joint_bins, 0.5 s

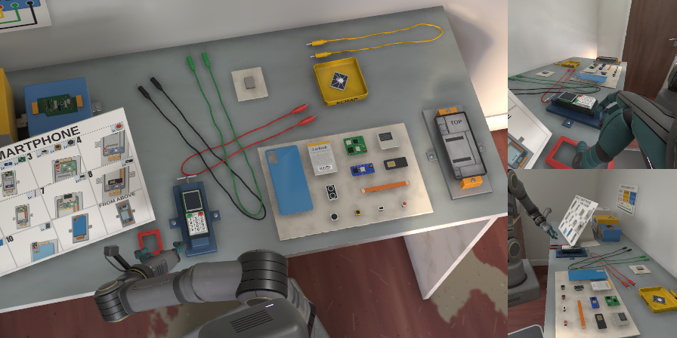R joints -46 7 13 120 136 -91 16, 334 145 74, 65 -20 -73, -29 -96 0, 34, tips 13 7 93, 13 72 94, 5 36 62. Torso joints 408. Camera -240 351 1753, 34 -25 -90, -49 -87 6

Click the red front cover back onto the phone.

128 138 131 121 140 131 123 109 128 128 128 128 128 128 128 128 128 128
